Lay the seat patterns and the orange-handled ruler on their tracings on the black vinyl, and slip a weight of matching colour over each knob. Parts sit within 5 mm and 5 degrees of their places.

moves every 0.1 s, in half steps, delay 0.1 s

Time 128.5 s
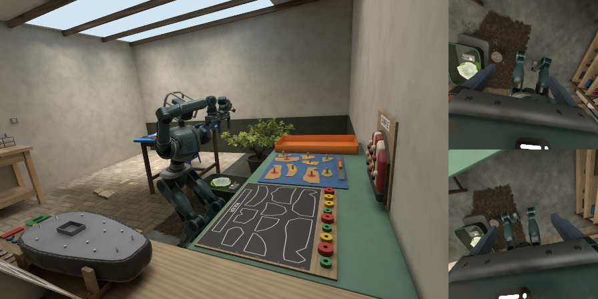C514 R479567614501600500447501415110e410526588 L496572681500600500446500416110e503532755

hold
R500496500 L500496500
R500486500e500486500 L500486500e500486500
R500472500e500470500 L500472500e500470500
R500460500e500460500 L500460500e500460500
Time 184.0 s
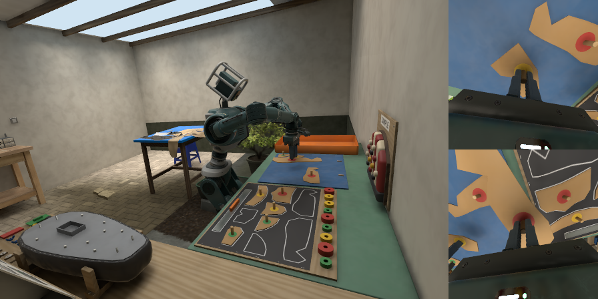C514 R587596549500600500436500423011e532526499 L606615610500600501478501403011e597532679

R545470442499588498500 L428504428498426501500e499486427
R544470447498586501500 L427504424498426501500
R545472455498582501500 L427506424500430500500
R545474461499578498500 L432506427500434500500
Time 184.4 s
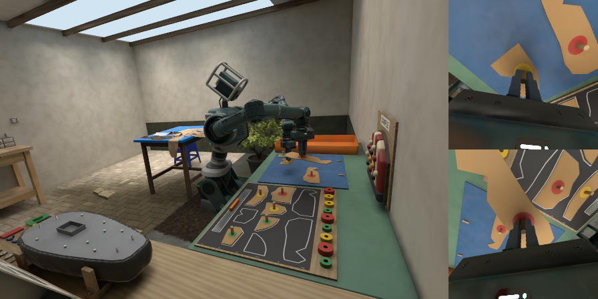C514 R596589536499600501402500480011e532523500 L590616594500600500533500405011e596529662

R534482469499560498500 L447504443500448500500
R519490481498534499500 L469502468498470501500
R508494493498516501500 L487500485498486501500
R504496499500506500500 L496500495
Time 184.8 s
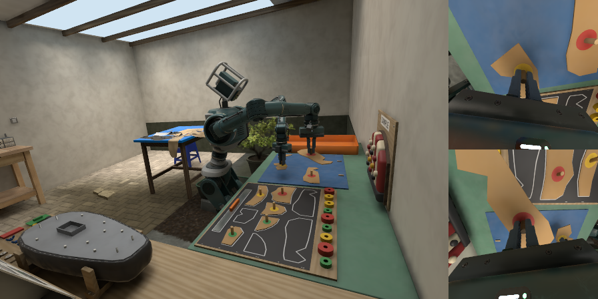C514 R603585529500600500403500524011e534522502 L578617582500600501565501424011e594529648

L499500498500498500500
Le498494499
hold
hold
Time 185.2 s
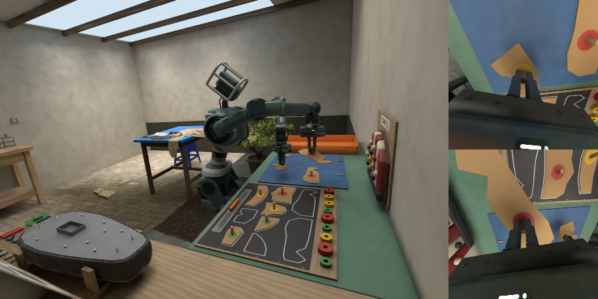C514 R604584529500600500404500527011e534522502 L578617581500600500567500426011e593529647

B500499499
B500496497
B500492494
B500489490
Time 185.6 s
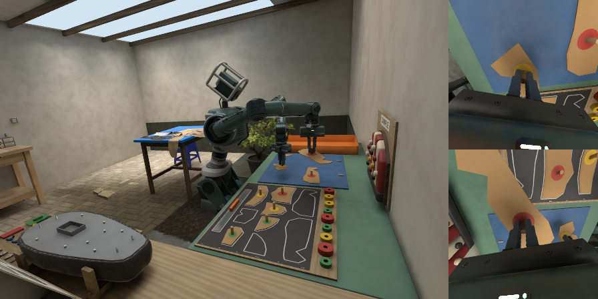C514 R603584528500600500404500527011e534522501 L577617580500600500567500426011e593528646

B500485487
B500481484
B500478481
B500475478
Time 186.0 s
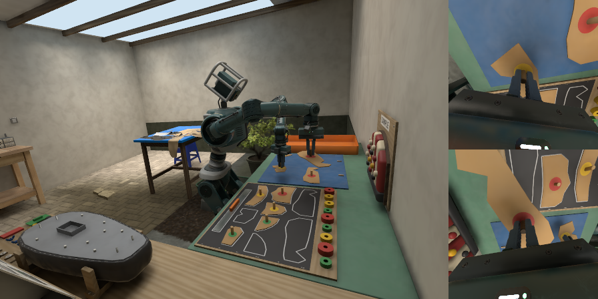C514 R598584518500600500405500531011e527522494 L574617571500600500564500423011e592528636

B499472476
L500500500 B499469474
B499467472
B500466471
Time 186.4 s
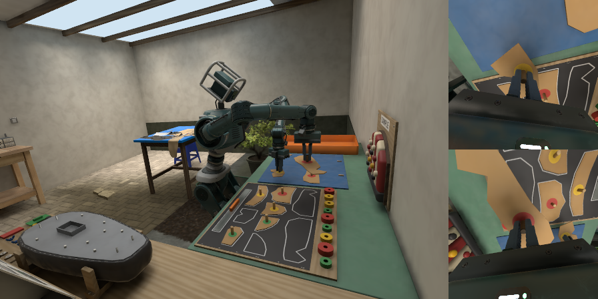C514 R586584499500600500407500538011e514522480 L566617554500600500558500419011e589528617

B500464470
B499463469
B499463468
B499463468
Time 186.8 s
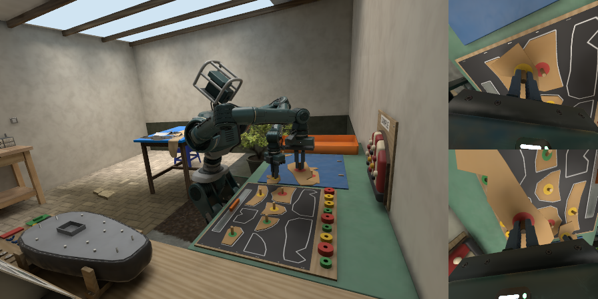C514 R570584475500600500411500546011e496522464 L555617532500600500550500414011e584528593

B499462468
B499463468
B499464469
B499465471
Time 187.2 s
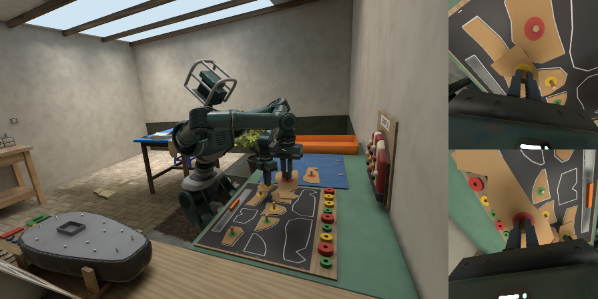C514 R550584453500600500416500555011e475522449 L541617511500600500541500409011e576528569

B499467472
B500470474
B500473476
B500475478
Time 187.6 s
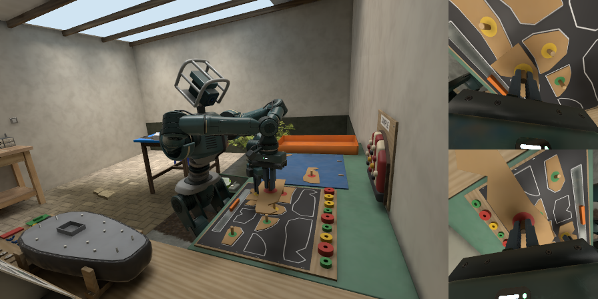C514 R530584434500600500421500562011e456522437 L526617493500600500533500406011e566528548

B500477481
B500481484
B500485487
B500489490
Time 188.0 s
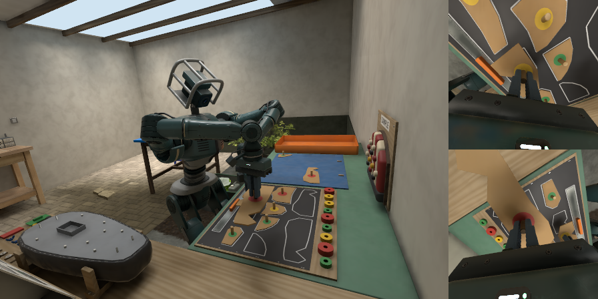C514 R516584423500600501425500567011e442522430 L516617481500600500528500404011e559528534

B500492494
B500496497
hold
hold
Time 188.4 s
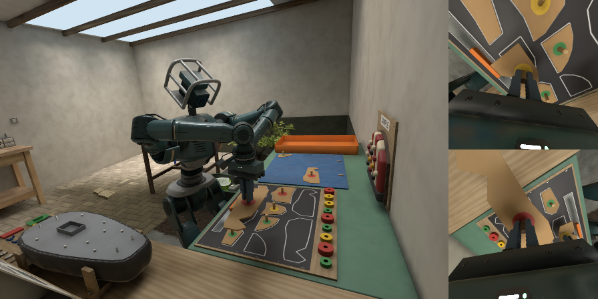C514 R511584419500600500427500568011e437522427 L512617478500600500525500403011e556528529

L504510501
L506522500
L506534500
L504544501
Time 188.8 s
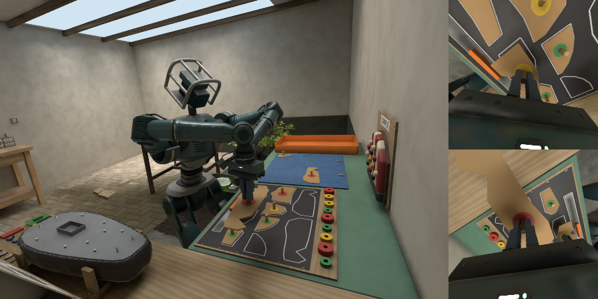C514 R511584419500600500427500568011e437522428 L513619478500600500526500403011e556530529

L501546501
L500542500
L500534500
L500526500
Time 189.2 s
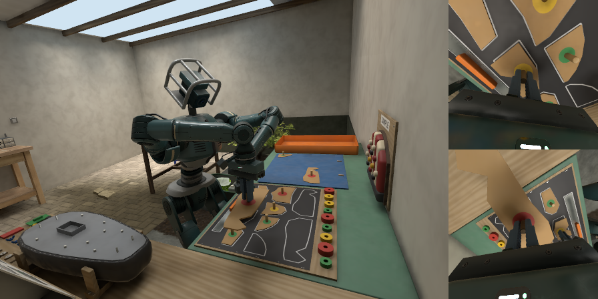C514 R511584419500600500427500568011e437522427 L513629478500600500525500403011e556536527

L500516500
L500508500
hold
hold
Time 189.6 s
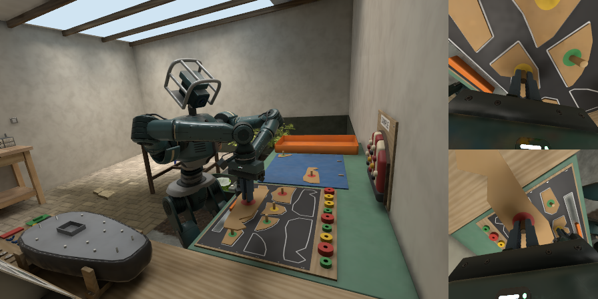C514 R511584419500600500427500568011e437522427 L513633478500600500525500403011e556538526

L500502500500500500518
hold
hold
hold
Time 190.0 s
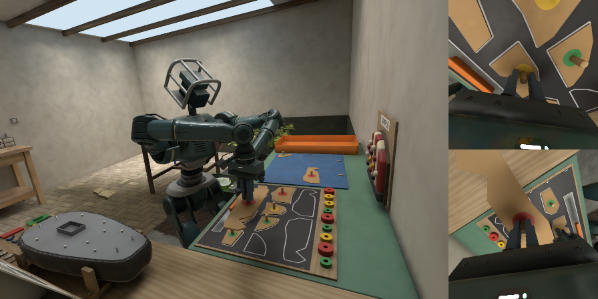C514 R511584419500600500427500568011e437522427 L513633478500600500525500403027e556538526

L500494500
L500476500e499478504
L501454501
R503500503 L507444504500506500500
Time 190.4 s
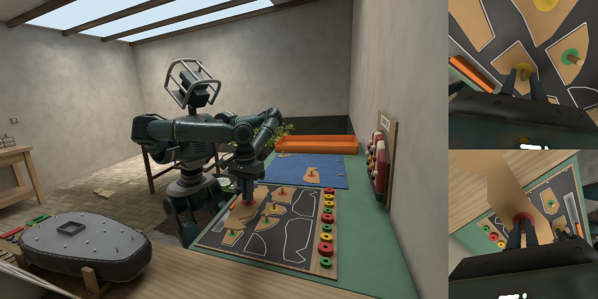C514 R511584419500600500427500568011e437523427 L513629478500600500525500403029e556536526

R508504503 L517446511500512500500
R520512509 L541462527500528500500
R530518513 L566478542500544500500
R538522516 L581488555500554500500e552488578
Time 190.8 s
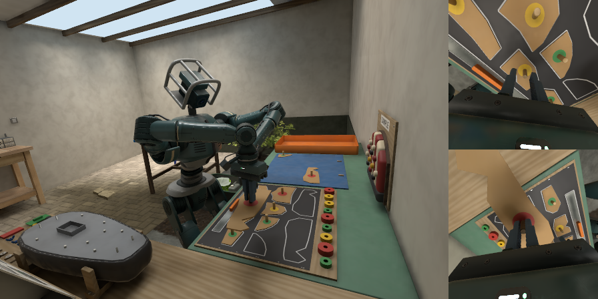C514 R514586420500600500427500568011e439523428 L520619482500600500510500400029e560530533

R541524519 L589492559500560500500e549492584
R541524519 L589494559501562499500e544500588
R539526517 L590494560501562499500e539504591
R539526517 L590496560501562499500e533506594
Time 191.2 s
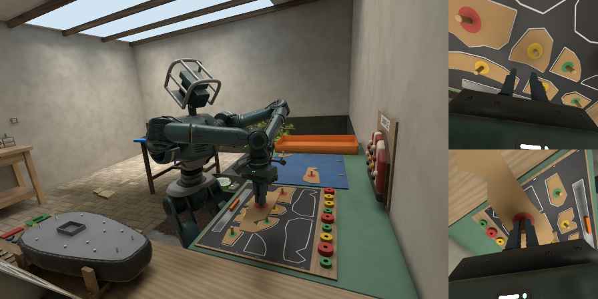C514 R523591424500600500427500568011e448525430 L539617495500600500465500406029e571529552

R542526517 L590496560500564500500e526508595
R542526517 L590498560501564499500e517508589
R539526517 L590498560501564499500
R539528517 L590500560500564500500e509528589
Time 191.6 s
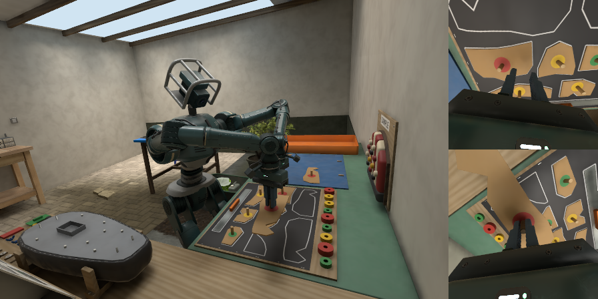C514 R532597428500600500427500568011e457529433 L559616508500600500426500433029e577531573

R541528519 L591502559500562500500e505536585
R541530519 L590504560501562499500
R541530516499498499500 L590504560501564499500
R541530516 L590504560501564499500
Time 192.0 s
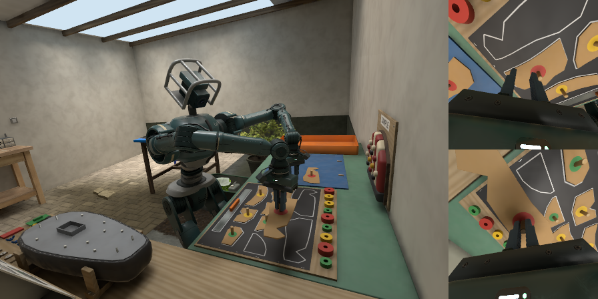C514 R541604432500600500427500568011e466534437 L579617522500600500403500474029e578537592

R539530517 L589506559501564499500
R541532519 L589506559500564500500e491510540
R539534517 L589508559500562500500e493508530
R538536516 L584508555500558500500e496510518
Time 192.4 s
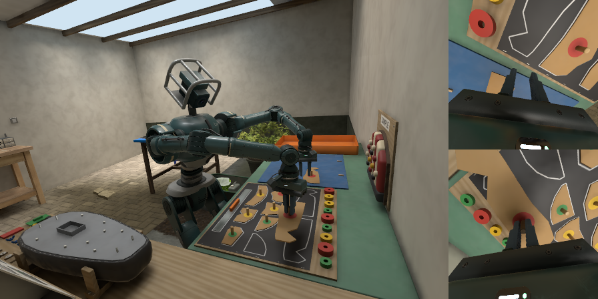C514 R550611436500600500426500568011e476541443 L599618535500600499402500522029e576541603

R532540513 L573508549501552499500e497508511
R521534510 L548504532501536499500
R511526506 L525500517500520500500
R504516501
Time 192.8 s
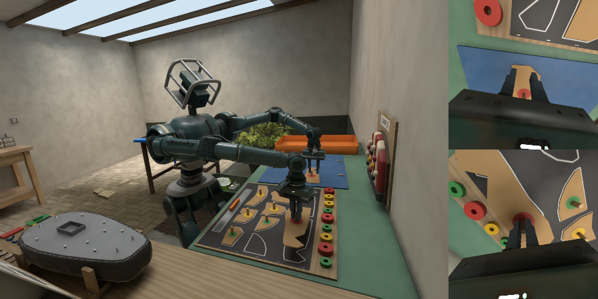C514 R556619439500600500426500568011e483548451 L612619544500600500415500552029e575542606

R501508499 L501500501
hold
R500500500
hold
hold
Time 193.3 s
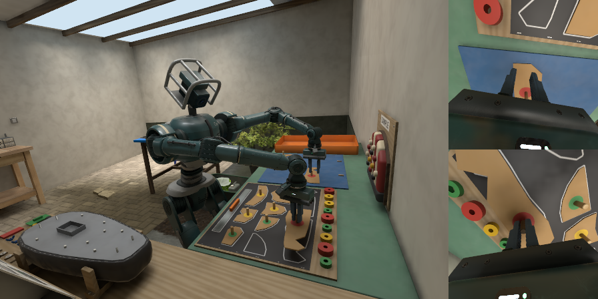C514 R556620438500600500426500568011e484550452 L613619544500600500416500553029e575542606

hold
hold
hold
L499500499
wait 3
R500510500
R500520500499498501500
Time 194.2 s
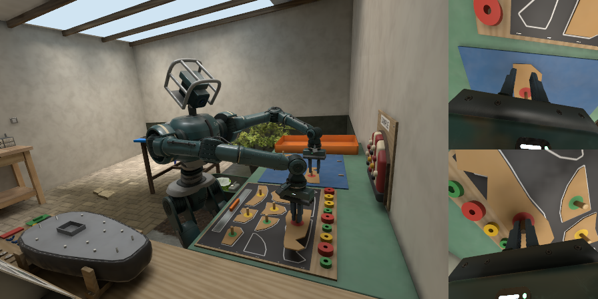C514 R556620438500600500426500568011e484550452 L613619544500600500416500553029e575542606

R501532501
R500538503
R499536501
R500528500
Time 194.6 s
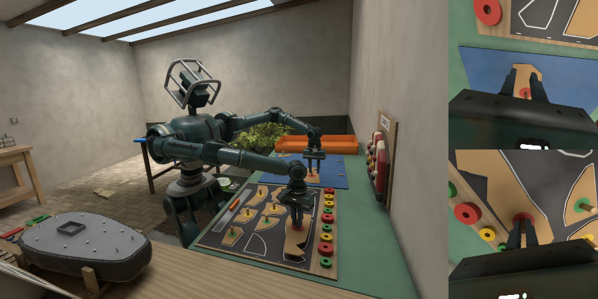C514 R556627439500600499426500567011e485554453 L613619544500600500416500553029e575542606

R501518499499500499500
R500510500
hold
hold
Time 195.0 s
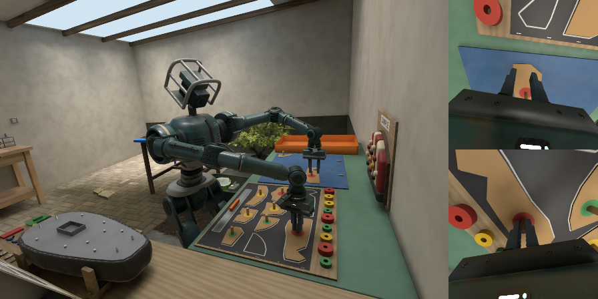C514 R557631439501600499426501567011e485557454 L613619544500600500416500553029e575542606

hold
R500504500500500500519
hold
hold
hold
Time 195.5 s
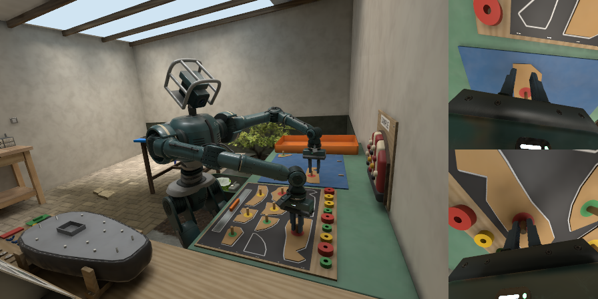C514 R556632439500600499426501567020e485557454 L613619544500600500415500553029e575542606

R500498500
hold
R500486500
R500466500
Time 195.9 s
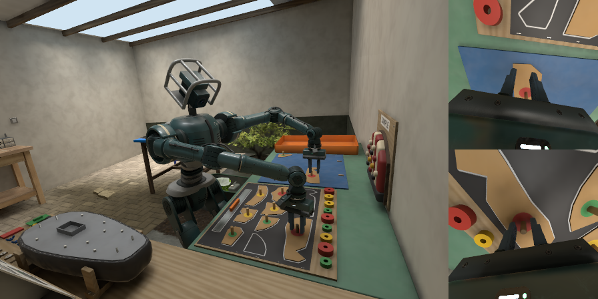C514 R556632439500600499426501567030e485557454 L613619544500600500415500553029e575542606

R500450500500496500500
R499446501500488500500
R499456504501470501500
R499474507501444501500
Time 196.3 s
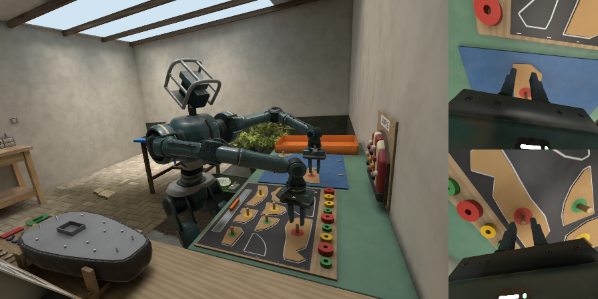C514 R556622439501600499423501564030e484551451 L613619544500600500415500553029e575542606

R497490511500422500500
R496498513500410500500
R496500513503406500500 L501500501501500499500
R496500513501404501500e497496497
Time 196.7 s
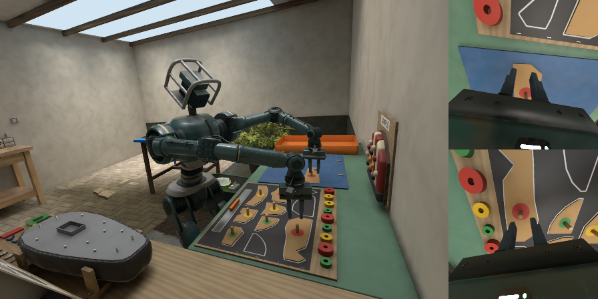C514 R556619441501600499401501515030e482549450 L613619544500600500415500553029e575542606

R496500513500408500500e499492496
R498500513500414500500 L500498500
R498502510500432500500
R497502506501460501500
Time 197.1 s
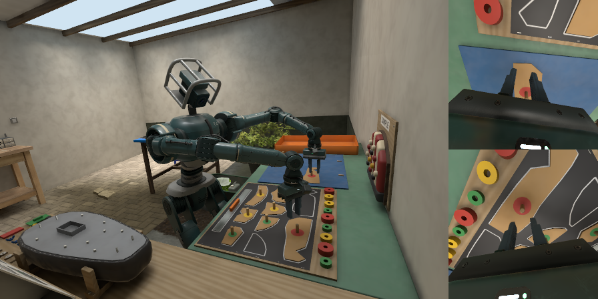C514 R555618444500600500415500448030e482548449 L613619544500600500415500553029e575542606

R499500501501482501500
R500500500500494500500
hold
hold
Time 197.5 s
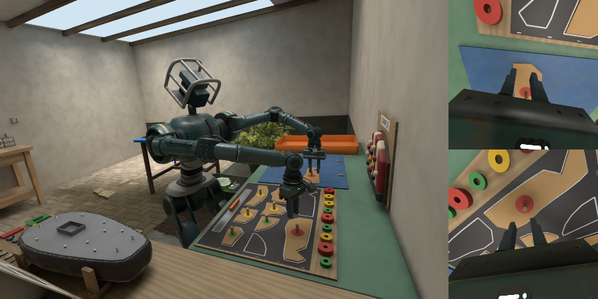C514 R555619445500600500427500432030e482548449 L613619544500600500416500553029e575542606

hold
B500502505
B500507514
B500514524
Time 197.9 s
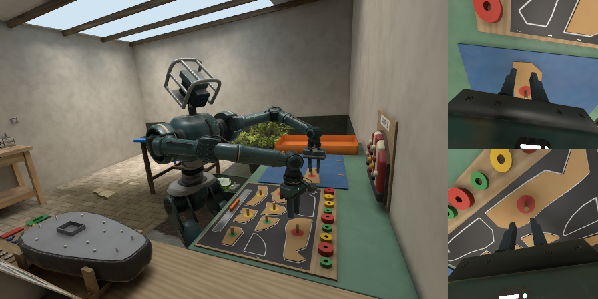C514 R556619446500600500427500431030e482548449 L613619546500600501415500553029e575542606

B500519533
B500523542
B499527550
B499531555
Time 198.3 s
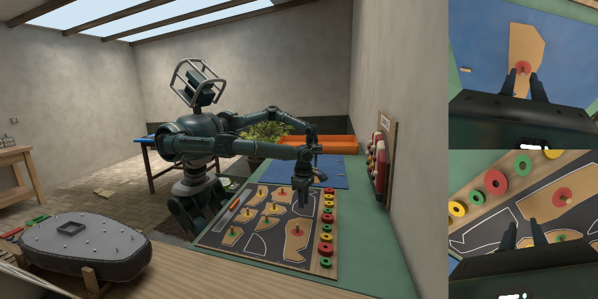C514 R573619464500600500435500424030e497548458 L619619571500600501410500543029e574542624

B499533560
B499534563
B498535565
B498536564
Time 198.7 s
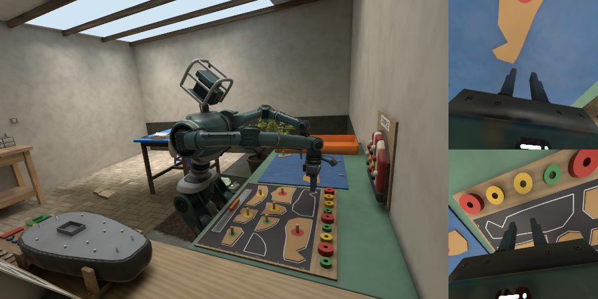C514 R596619500500600500451500413030e522548478 L621619613500600501403500525029e568542655

B499535563
B499533560
B499530555
B499527549
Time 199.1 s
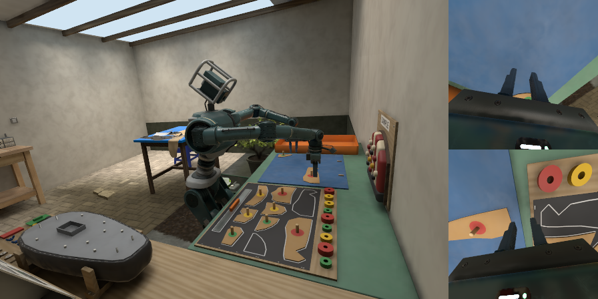C514 R612619540500600500468500405030e544548505 L616619655500600500400500506029e555542687

B499523542
B500518534
B500513525
R500500498 B500508515
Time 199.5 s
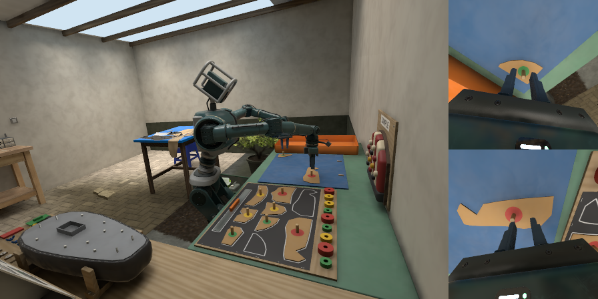C514 R618619566500600500480500402030e556548525 L608619681500600500400500494029e542542707

hold
hold
hold
hold
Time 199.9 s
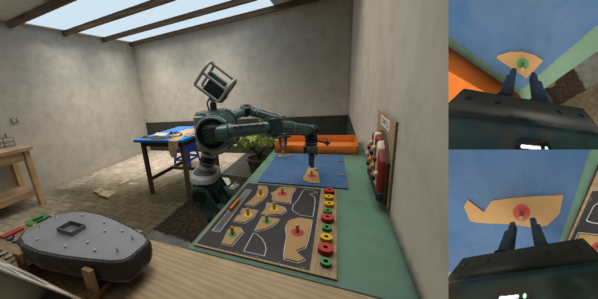C514 R619619569500600500482500402030e558548529 L606619684500600501400500493029e539542711

hold
R503508504 L501510504500502500500
R505520505 L501520506
R503532506502502498500 L501532504
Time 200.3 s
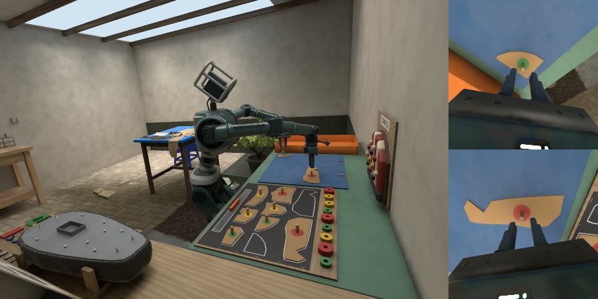C514 R619620570500600500482500402030e558549530 L606621685500600501400500493029e539542711

R503538504 L500538502e504524499
R502540502500500500500 L500542500e502524500
R500540502 L500540500e504516497
R500530500 L500528500e507506495
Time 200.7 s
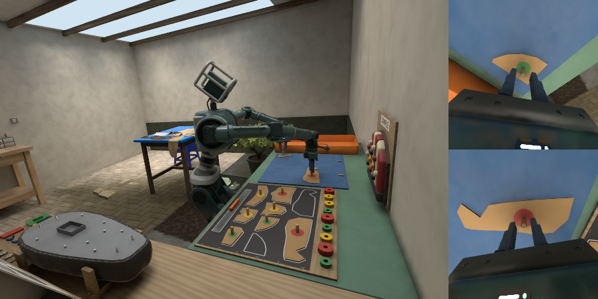C514 R620628571501600501481501402030e558554532 L606629685500600500400500493029e541546711

R500518498 L500518500
hold
R500502502
L500500500
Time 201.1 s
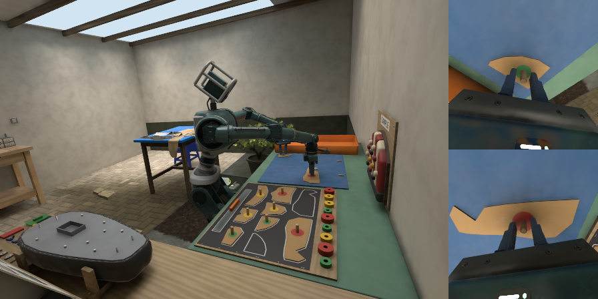C514 R620632571501600500481500402030e558556533 L606633685500600500400500493029e542548710

R500500500
R500500500500500500471 L500500500500500500471
hold
R500500500
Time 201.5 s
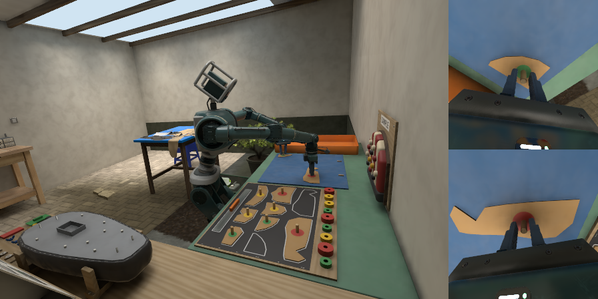C514 R620632571501600500481501402020e558557533 L606633685500600500400500493020e542548710

hold
hold
hold
R500496500 L500496500
R500472500 L500472500
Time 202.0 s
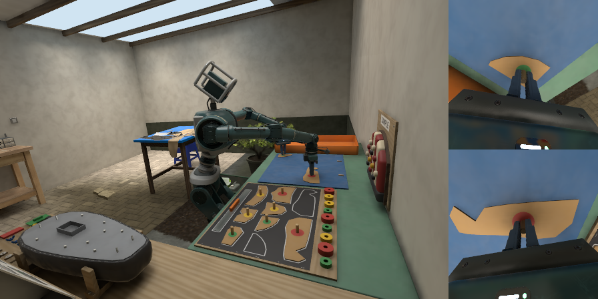C514 R620632571501600500481500402011e558557533 L606633685500600500400500493010e542548710

R500446498 L500446498
R497432492 L499434492500496500500
R494436485 L501436478500486500500
R483454466 L505454449500468500500
